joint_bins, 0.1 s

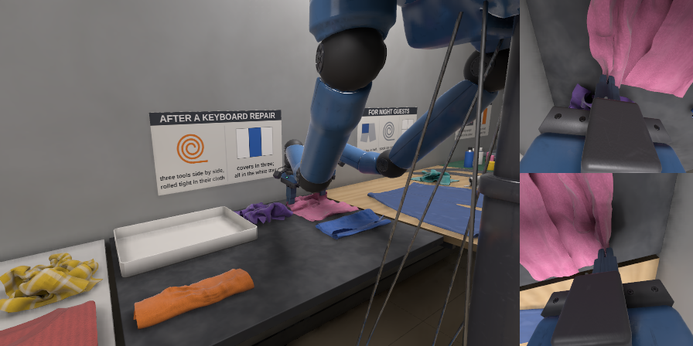R joints -5 38 67 0 -97 -92, 675 -163 45, 13 2 -99, 98 12 13, 2. L joints -20 37 67 -3 -98 -63, 639 20 43, 13 1 -99, -99 -12 -13, 2. Torso joints 623. Base. Camera -325 569 388, 90 -39 -20, -40 -92 -4

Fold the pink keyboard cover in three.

128 117 148 128 129 129 9 125 119 145 123 129 129 9 128 128 128 128
